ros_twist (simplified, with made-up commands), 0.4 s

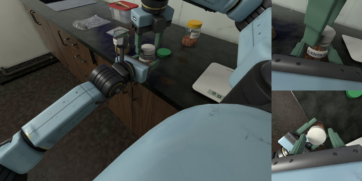R 338 -374 135, 12 -5 -99, -29 -96 1, 64. L 337 -382 82, 13 -97 -20, -99 -13 1, 59. Camera 77 -56 363, 48 -48 -74, -71 -71 0

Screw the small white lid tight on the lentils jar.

right_twist: {linear: {x: 0.003, y: -0.002, z: -0.001}, angular: {x: 0.01, y: 0.27, z: 1.34}}
right_gripper: {position: 0.064}
left_twist: {linear: {x: 0.000, y: 0.000, z: 0.000}, angular: {x: 0.00, y: 0.00, z: 0.00}}
left_gripper: {position: 0.049}
